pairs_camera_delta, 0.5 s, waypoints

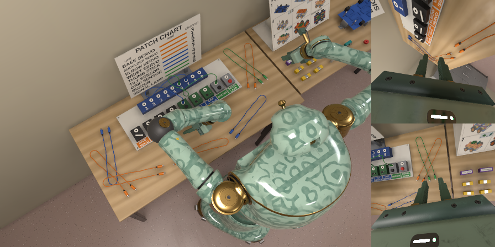R 464 -308 1368, -32 -5 95, 79 -56 24, 26. L -8 22 1324, -71 35 61, 53 83 14, 26. Base. Camera 1412, 1 -36 -93

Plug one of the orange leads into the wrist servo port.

R: position x=+0 y=+0 z=+0 | L: position x=-20 y=+108 z=+84 rotation rx=-30.1 ry=+2.5 rz=+10.4 | base forward=+0 left=+0 turn_left=+0.0
